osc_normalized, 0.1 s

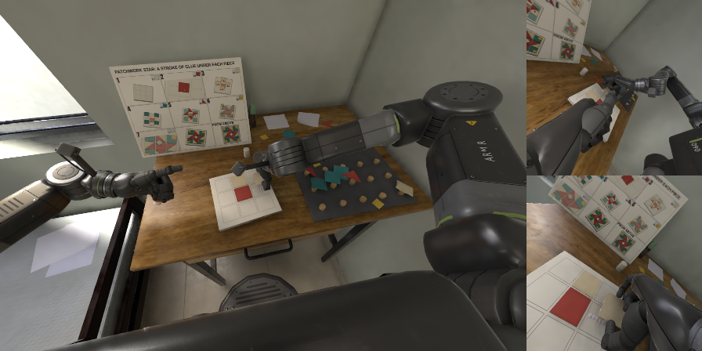R 405 -65 1017, -1 6 -100, 99 15 0, 27, tips 16 18 107, 16 77 108, 6 44 64, -10 41 58, -22 42 52. L 309 159 1109, -71 -69 -17, -71 68 20, 0, tips 54 -100 78, 23 -47 56, 6 -37 55, -12 -35 50, -28 -39 63. Base. Head -10 52. Camera 66 -12 1473, 60 -11 -79, -17 -98 0

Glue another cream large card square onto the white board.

[-0.022, 0.008, -0.019, 0.036, 0.002, 0.007, 0.74, 0.000, 0.000, 0.000, 0.000, 0.000, 0.000, 0.000, 0.000, 0.000, 0.000, 0.000, 0.000, 0.000, 0.000, 0.000, 0.000, 0.000, 0.000, 0.000, 0.000, 0.000, 1.00, 0.000, 0.000, 0.000, 0.000, 0.000, 0.000, 0.000, 0.000, 0.000, 0.000, 0.000, 0.000, 0.000, 0.000, 0.000, 0.000, 0.000, 0.000, 0.000, 0.000]
